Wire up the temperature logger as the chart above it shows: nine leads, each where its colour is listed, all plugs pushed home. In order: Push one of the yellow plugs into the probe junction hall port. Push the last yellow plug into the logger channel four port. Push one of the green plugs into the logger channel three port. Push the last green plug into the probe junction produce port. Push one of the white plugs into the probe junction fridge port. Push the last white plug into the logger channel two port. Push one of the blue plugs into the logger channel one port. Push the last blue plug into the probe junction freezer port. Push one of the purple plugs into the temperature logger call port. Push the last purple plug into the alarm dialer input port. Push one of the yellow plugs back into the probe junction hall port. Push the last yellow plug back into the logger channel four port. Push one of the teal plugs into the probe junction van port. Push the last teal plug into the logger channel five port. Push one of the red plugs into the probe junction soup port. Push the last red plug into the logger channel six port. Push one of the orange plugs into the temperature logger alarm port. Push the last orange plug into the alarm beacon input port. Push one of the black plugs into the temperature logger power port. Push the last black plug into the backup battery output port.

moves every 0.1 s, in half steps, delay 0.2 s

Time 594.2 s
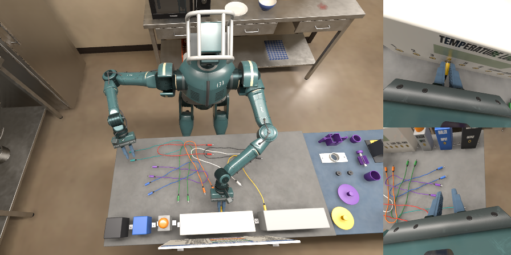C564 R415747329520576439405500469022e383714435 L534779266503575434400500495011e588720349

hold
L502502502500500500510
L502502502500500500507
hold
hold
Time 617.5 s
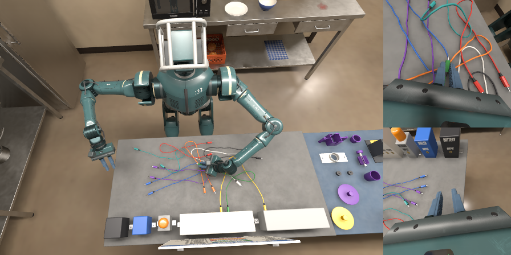C564 R391747314522576439406500466022e355714418 L507788331433570527537500593011e598724361

L535452490500472498500
L567444477500460498500
L598450469500452498500
L616460462500448498500
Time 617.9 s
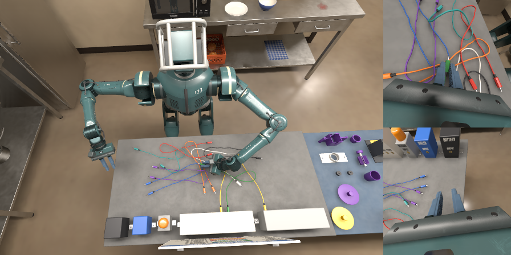C564 R391747314522576439406500466022e355714418 L514780328431571514520500598011e606718368

L622468458500448498500
L622478458500450498500
L624484458500450498500
L622490458500452498500
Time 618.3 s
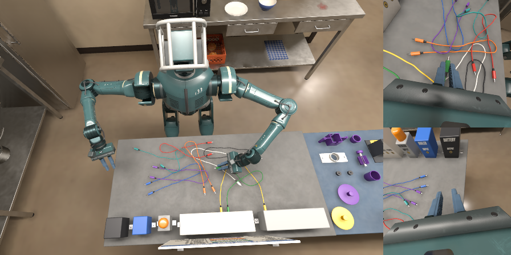C564 R391747314522576439406500466022e355714418 L539773320431572488482500598011e618712386

L624492456502452498500
L624494456502450498500
L624496456502450498500
L624500456502450498500
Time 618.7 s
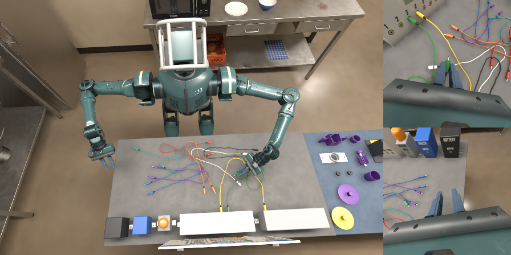C564 R391747314522576439406500466022e355714418 L565771311441573465449499586011e621709398

L624502456502452498500e505488516
L624504456502452496500
L622504454502450498500
L623508452502450498500
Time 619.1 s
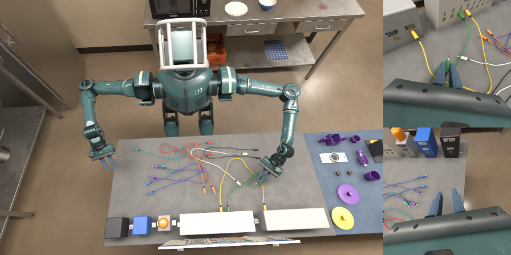C564 R391747314522576439406500466022e355714418 L588771303455574450425499566011e622708402

L623508452502450498500
L621512450502450498500
L617516448502450498500
L605520449502452500500
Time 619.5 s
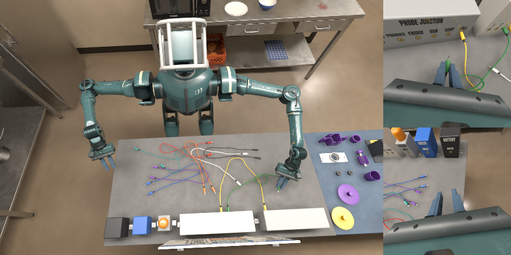C564 R391747314522576439406500466022e355714418 L618773291480576438405499531011e621709397

L589522450502456500500
L562522457502466498500
L534520466502478498500e480504451
L513514479502488500500
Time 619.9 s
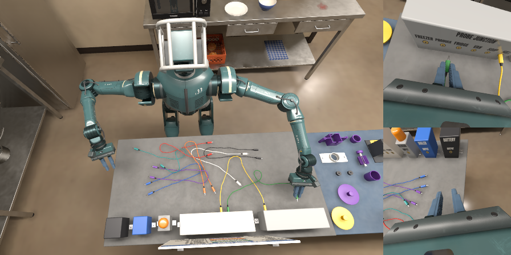C564 R391747314522576439406500466022e355714418 L636777281499576436400500500011e617711386

L504504490500496500500
L500502500
hold
hold
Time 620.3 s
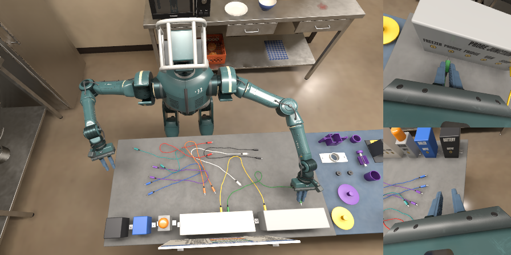C564 R391747314522576439406500466022e355714418 L638779279503577436400500495011e616711382

L496504494
L497506488500498500500
L497504484
L501502486
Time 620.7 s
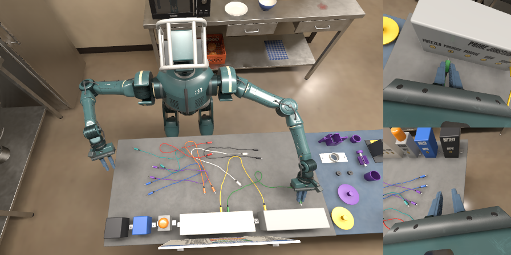C564 R391747314522576439406500466022e355714418 L638779278503577436400500495011e615712381

L501500486
L501500486
L501500484
L501498480
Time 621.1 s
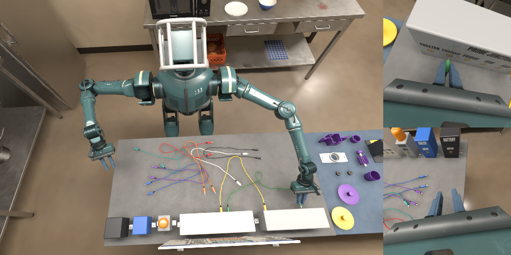C564 R391747314522576439406500466022e355714418 L638780275503577436400500494011e613713377

L503496476
L503494474
L503492476
L503494482
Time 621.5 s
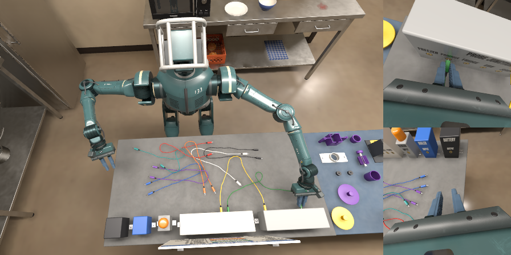C564 R391747314522576439406500466022e355714418 L638780272503578438400500495011e611714374

L502496496
L502498504
L502498504
hold
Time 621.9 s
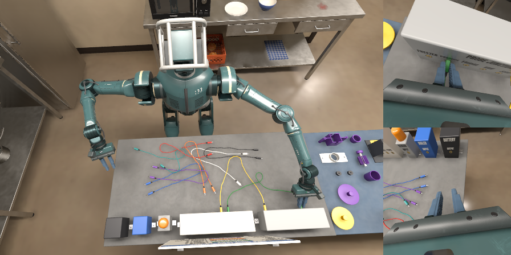C564 R391747314522576439406500466022e355714418 L638780272503577437400500495011e611714374

hold
L502498502500500500511
hold
hold
hold
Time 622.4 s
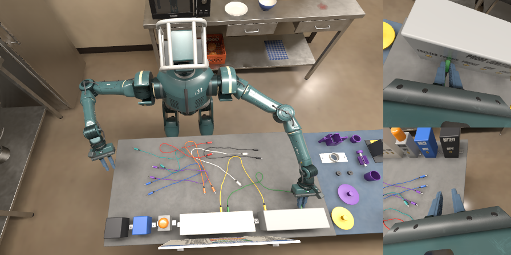C564 R391747314522576439406500466022e355714418 L638780272503577436400500494016e611714374

L494490508500498500500
L485472523500494500500
L468460536500488500500
L444464545500484500500
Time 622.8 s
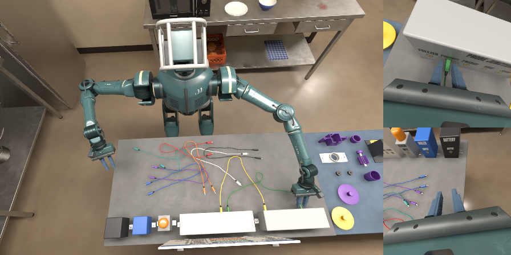C564 R391747314522576439406500466022e355714418 L637778273504577436400500493022e614711378

L423472550502482502500
L407482552502480502500
L399490551502478502500
L393496549500476502500
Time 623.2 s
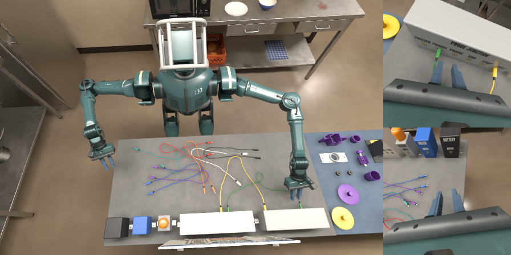C564 R391747314522576439406500466022e355714418 L625771283512577437402500481022e619703390

L389500549500474502500
L390506547502474500500e491498480
L388508545502476500500e486498459
L390510545502476500500e479500445
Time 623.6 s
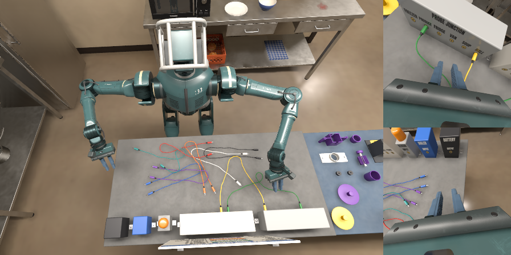C564 R391747314522576439406500466022e355713418 L603770293523576440407500464022e619703391

L390514545502474500500e471506429
L388514543502474500500e458508416
L388516543502474502500e446512409
L398518539502474500500
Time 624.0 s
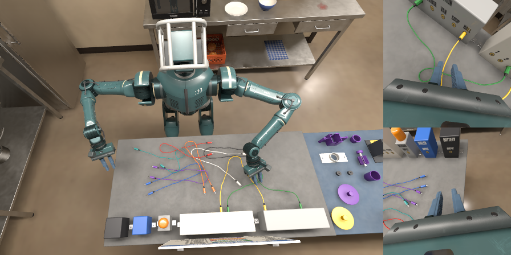C564 R391747314522576439406500466022e355714418 L579772302534576445414500448022e613704377

L412520534502476500500
L435522523502480500500
L457520512502484500500
L478512505
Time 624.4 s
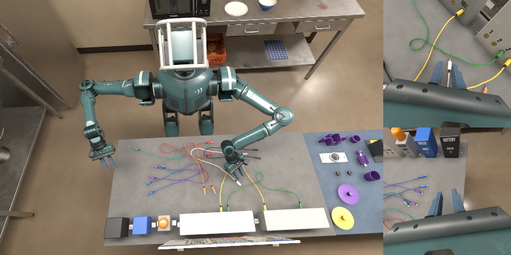C564 R391747314522576439406500466022e355714418 L559775310543576451425500434022e601709361

hold
hold
hold
L513508487
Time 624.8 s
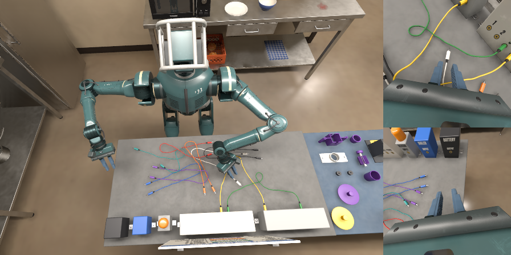C564 R391747314522576439406500466022e355714418 L555777311545577454428501430022e598710358

L523516475
L528526469
L527534471
L523536477e502506502
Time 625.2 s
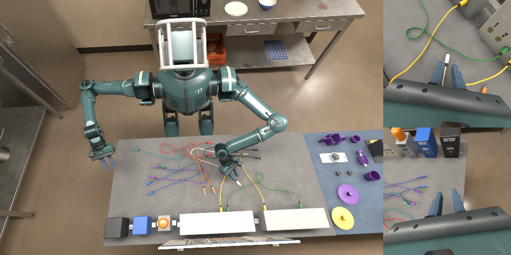C564 R391747314522576439406500466022e355714418 L559780307545577454428501430022e599711359

L517532483498500502500
L509522488
L506516492
L502508496
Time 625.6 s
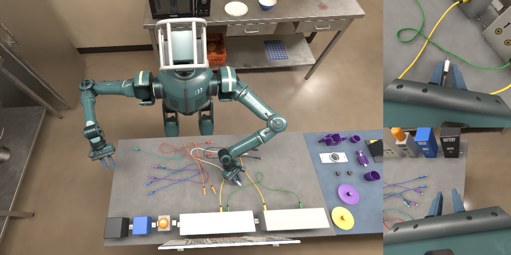C564 R391747314522576439406500466022e355714418 L563787303545577454428500430022e599713359

L500504500
hold
L500500500500500500478
hold
hold
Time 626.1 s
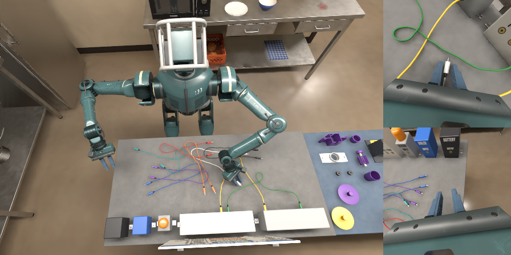C564 R391747314522576439406500466022e355714418 L563788303545577454428500430022e599713359

hold
hold
hold
hold
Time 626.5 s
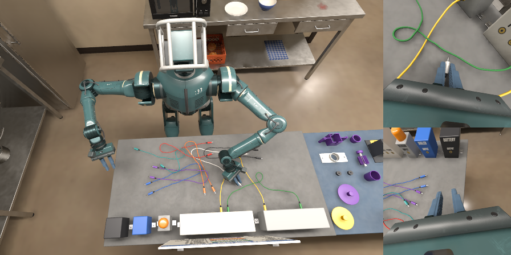C564 R391747314522576439406500466022e355714418 L563788302545577454428500430010e599713359

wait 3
L500470500498504498500
L498438502494510494500
L492400504490518492500
L486376505489526489500e527442523
L480360505485534489500e530434534
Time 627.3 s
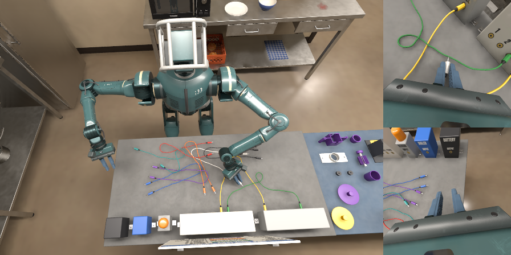C564 R391747314522576439406500466022e355714418 L562780303544574449425500434010e601711360

L474356507483540489500e532438542
L472358509482544491500e535448554
L469358511482544491500e535452558
L467356510482544493500e533456562
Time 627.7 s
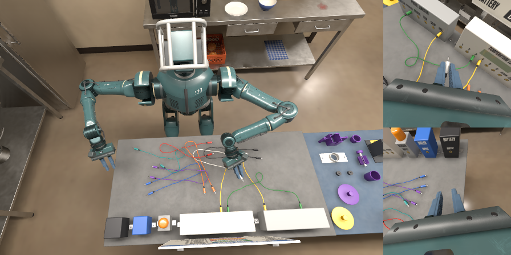C564 R391747314522576439406500466022e355714418 L557746304531564429409500459010e609696370

L467358510482542495500e525464559
L467356510482542497500e525472561
L469358513484540499500e519478555
L469354513484538499500e514476547
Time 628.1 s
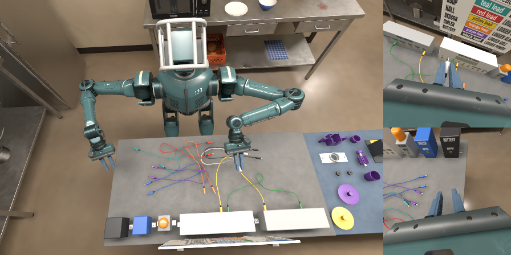C564 R391747314522576439406500466022e355714418 L550716306509553416401500489010e614688383

L471356511484536501500e506476536
L471354511484532501500
L473354513486530501500
L475356513486526503500
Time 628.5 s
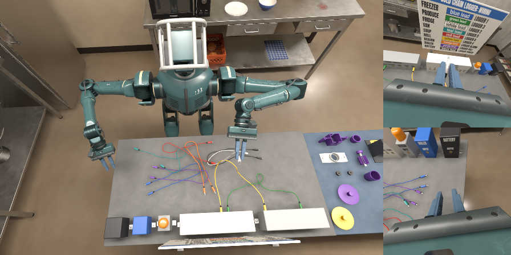C564 R391747314522576439406500466022e355714418 L544686309486544411401500515010e616683390

L477360511488524503500e486464497
L482368509488520503500e482460493
L484378509490516504500e479460489
L486394507492514504500e479464487
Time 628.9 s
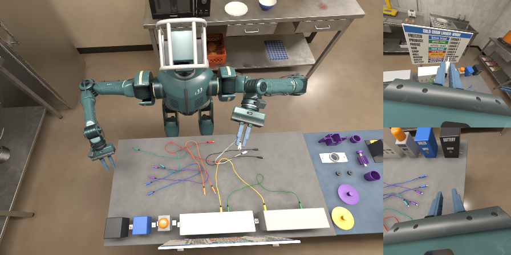C564 R391747314522576439406500466022e355714418 L539656311470536412405500532010e613675390

L490406507494510502500e479466489
L492418506494508502500
L492426506494506502500
L494432504494504502500
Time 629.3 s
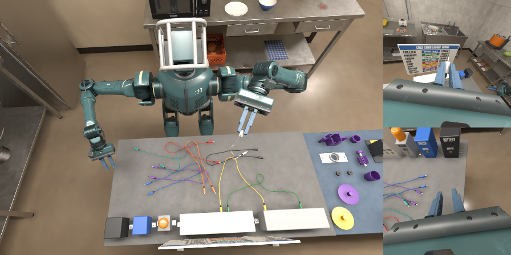C564 R391747314522576439406500466022e355714418 L537636312462531413408500540010e609668387

L496438504496504502500
L496440504496504502500
L494442504496502502500
L494442504496502502500
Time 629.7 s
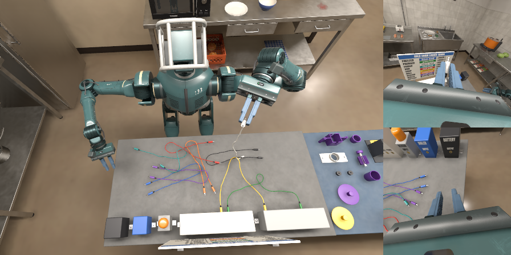C564 R391747314522576439406500466022e355714418 L536622313459528413410500543010e604662385

L496440504496502502500
L498434504e468464500
L496430504498500502500e464460502
L496424506496500502500
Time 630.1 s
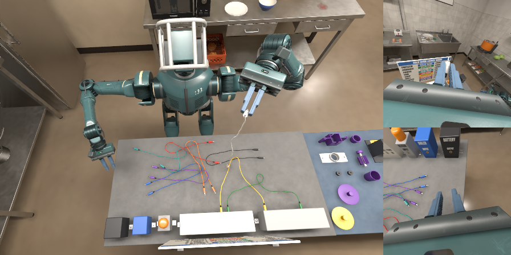C564 R391747314522576439406500466022e355714418 L535609314457526413410500544010e598656384

L496418504496500504500
L496420504496498504500
L496428504496498502500
L498456502
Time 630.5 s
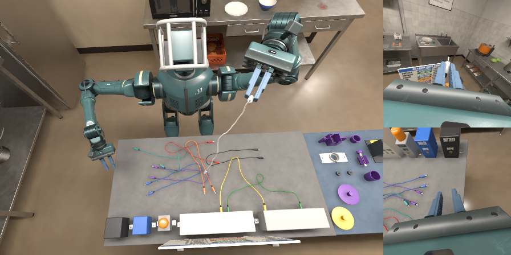C564 R391747314522576439406500466022e355714418 L534593315457523413410499544010e587646384

hold
hold
L502500500
hold
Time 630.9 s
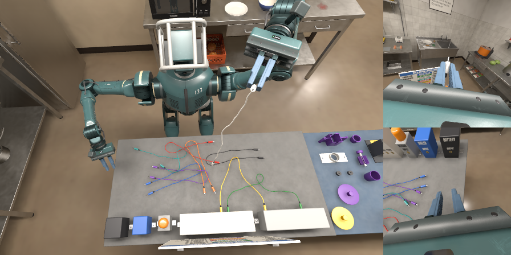C564 R391747314522576439406500466022e355714418 L534588315457522412410500544010e583643384

L500518500
L502550500
L508588496500498500500
L512618493502498498500
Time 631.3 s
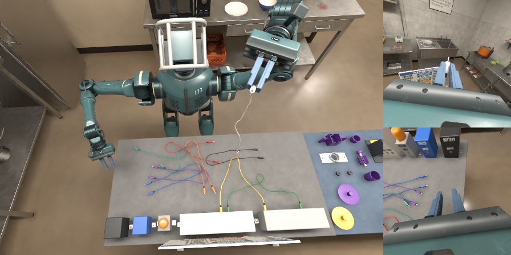C564 R391747314522576439406500466022e355714418 L533592315457522412410500544010e587646384

L516636491506498496500e578572512
L521642487508496496500e571572520
L529642485510494496500
L535642482510492496500
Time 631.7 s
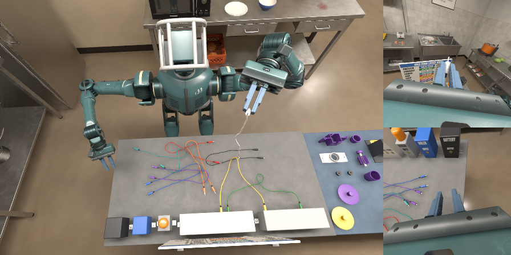C564 R391747314522576439406500466022e355714418 L537618313460524412409500541010e604661386

L543638480512492495500
L547634478514490495500
L553632477514490495500
L555630475514488495500e530556536
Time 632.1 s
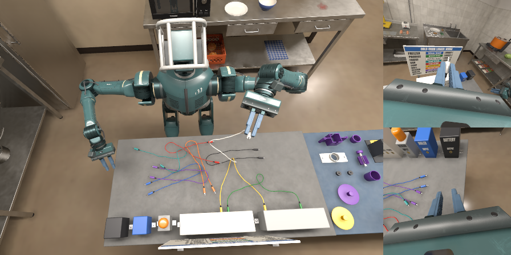C564 R391747314522576439406500466022e355714418 L546648309466532412406500535010e614676391

L561628475516488495500
L563626475516488495500
L567626475516486495500
L569624475516486495500
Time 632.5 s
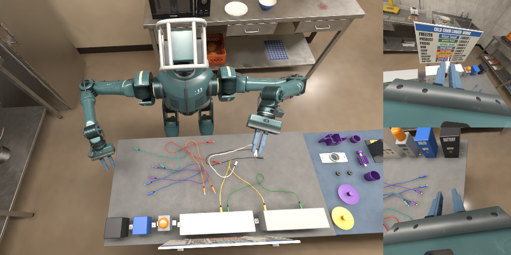C564 R391747314522576439406500466022e355714418 L558675304475543413404500528010e620688398

L573622476518486497500
L573620476518486497500
L577622476516486497500
L577620476516486497500
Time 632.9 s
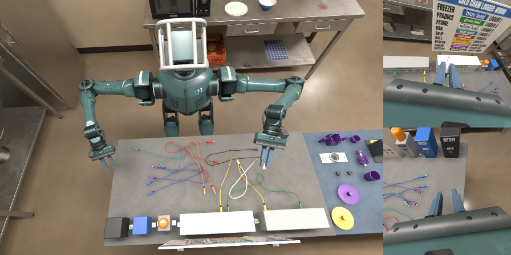C564 R391747314522576439406500466022e355714418 L573701299485554417402499518010e622697403

L579620478516486499500
L577616478516488499500
L579616478516488499500
Re500500498 L581618478516488499500e499502488
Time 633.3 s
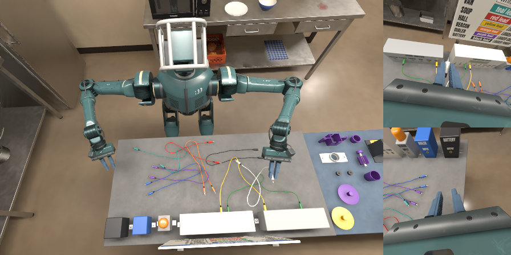C564 R391747314522576439406500466022e355714418 L590727295493564423400499508010e623701406

L581618476514488499500
L579614474512488499500
L579616472512490501500
L580612468510492500500
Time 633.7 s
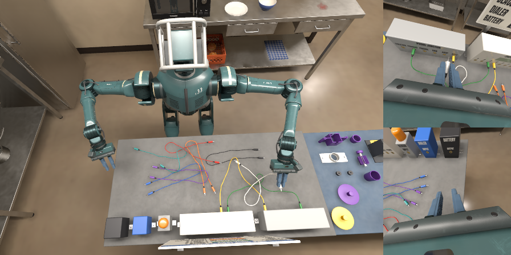C564 R391747314522576439406500466022e355714418 L607752290500572431400500500010e622702402

L574600464508492500500
L560584461
L544560460502496498500e479512439
L528536463
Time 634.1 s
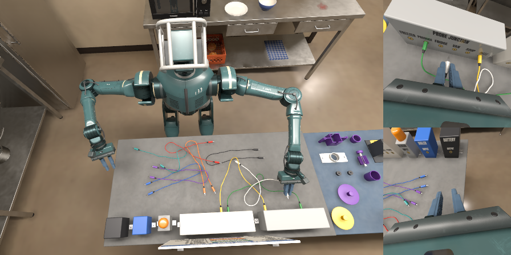C564 R391747314522576439406500466022e355714418 L622774283502576435400499496010e619706390

L511514473
L503506488
hold
hold
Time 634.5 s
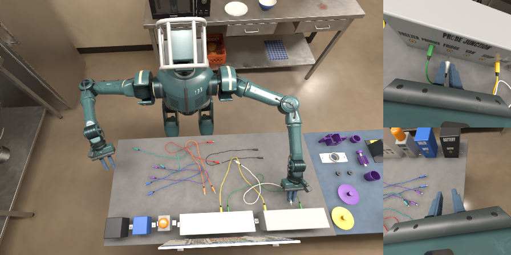C564 R391747314522576439406500466022e355713418 L626779278504576436400500495010e616708383

hold
L500500498
L502502490
L503502484502500502500
L501502482
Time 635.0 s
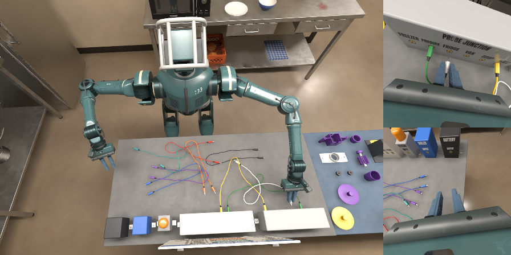C564 R391747314522576439406500466022e355713418 L626779278504576435400500495010e616708383

L501502484
L501500486
L501500486
L501500484
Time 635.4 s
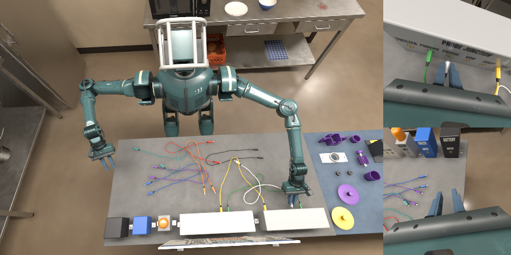C564 R391747314522576439406500466022e355713418 L626779274503577436400499495010e614709378

L503498480
L503494476498500498500
L503492474
L503492474
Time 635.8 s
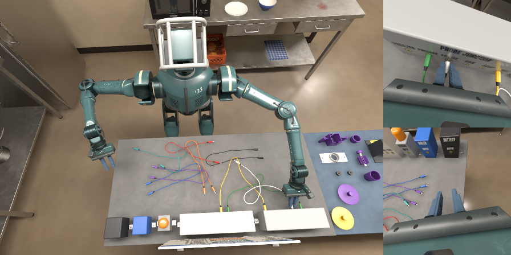C564 R391747314522576439406500466022e355713418 L626779272503578437400500495010e612710375

L503492480
L502494494
L502498502
L502498502
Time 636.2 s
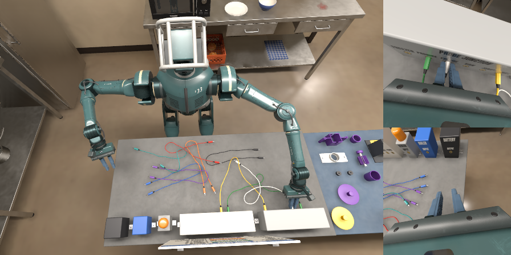C564 R391747314522576439406500466022e355713418 L626779270503579438400500496010e611710374

L500498502
hold
hold
L500498502500500500512
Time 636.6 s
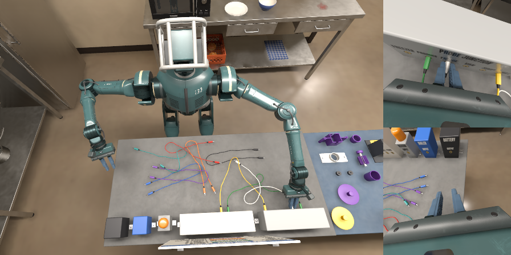C564 R391747314522576439406500466022e355713418 L626779270503577436400500495010e612710375

hold
hold
hold
L500498502
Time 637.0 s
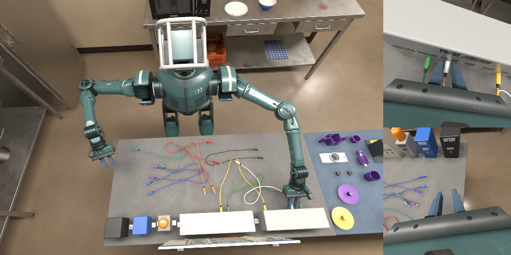C564 R391747314522576439406500466022e355713418 L626779271503577436400500495022e612710375

L497480516500502500500
L492458534500504500500
L479440557500508500500
L464432574500510500500
L454436588500512500500
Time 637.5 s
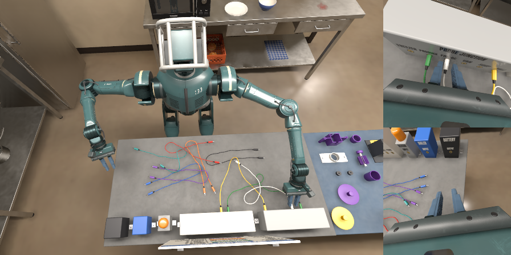C564 R391747314522576439406500466022e355713418 L625773275502577436400500497022e617706384

L447444596500514502500
L443452595500516502500
L439456597500518500500
L435458597500518500500e503516596
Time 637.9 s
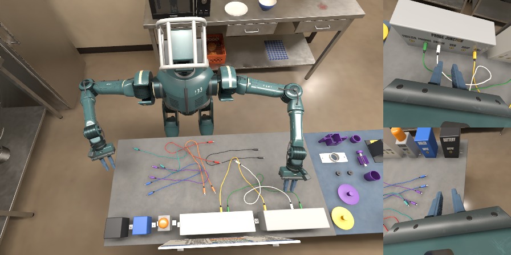C564 R391747314522576439406500466022e355713418 L616761294497577436400500505022e623703406

L437460595500516500500e496520590
L444468585502516500500e492522578
L450472574502516500500e491518566
L461482554500512500500
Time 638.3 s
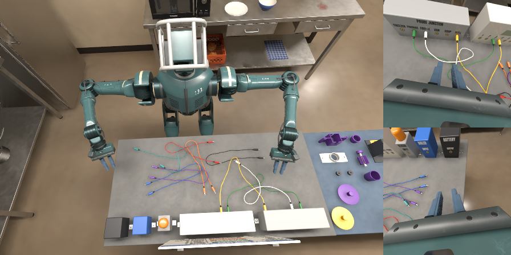C564 R391747314522576439406500466022e355714418 L603752314490576436401500517022e622707425

L474488537500510500500
L487494519
hold
hold
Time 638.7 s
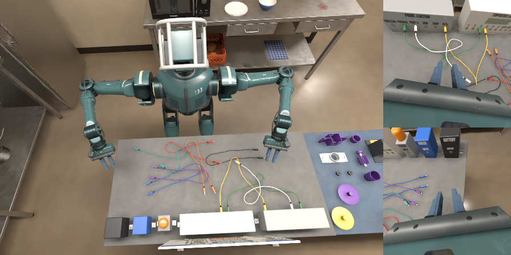C564 R391747314522576439406500466022e355714418 L596748324485576437403501524022e621709432

hold
L498504500500516500500
L494508500500532500500
L486518499500548500500
